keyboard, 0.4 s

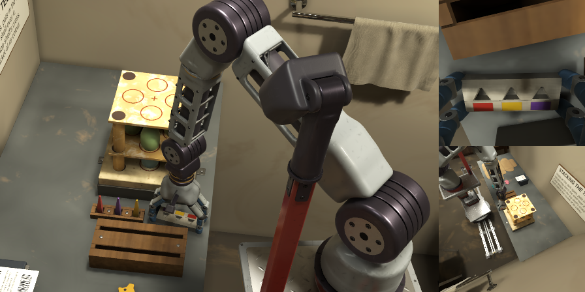R 18 1279 1021, 0 100 0, -97 0 24, 99, tips 18 -58 147, 18 57 147, -18 57 147, -18 -58 147. Base. Camera 2054, 7 70 71, 100 -9 0

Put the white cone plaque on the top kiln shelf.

> r51 x15 middle 0 -1 0
